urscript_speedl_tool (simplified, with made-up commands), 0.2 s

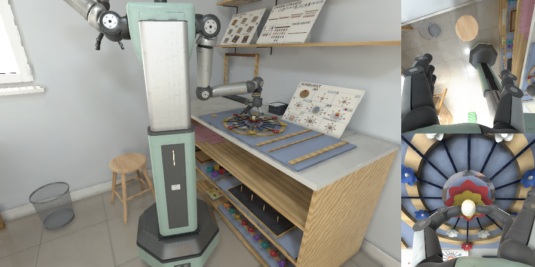R 352 449 1339, -1 100 -1, -56 0 83, 24, tips 0 -21 129, 23 103 129, 0 20 130, -23 102 129. L -578 -7 1446, 0 100 0, 98 0 19, 126, tips 0 76 145, 23 -74 147, 0 -74 147, -23 -74 147. Base. Camera 1308, -1 38 92, 100 2 0

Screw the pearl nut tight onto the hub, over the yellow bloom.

right: speedl(in_tool([0.000, 0.000, 0.000, 0.00, 0.00, 0.45]), a=5)
right: rq_move(210)
right: set_thumb([0.000, 0.000, 0.000])
right: set_index([0.000, 0.000, 0.000])
right: set_middle([0.000, 0.005, 0.001])
right: set_ring([0.000, 0.000, 0.000])
left: speedl(in_tool([0.000, 0.000, 0.000, 0.00, 0.00, 0.00]), a=5)
left: rq_move(0)
left: set_thumb([0.000, 0.000, 0.000])
left: set_index([0.000, 0.000, 0.000])
left: set_middle([0.000, 0.000, 0.000])
left: set_ring([0.000, 0.000, 0.000])
set_base([0.000, 0.000, 0.00])
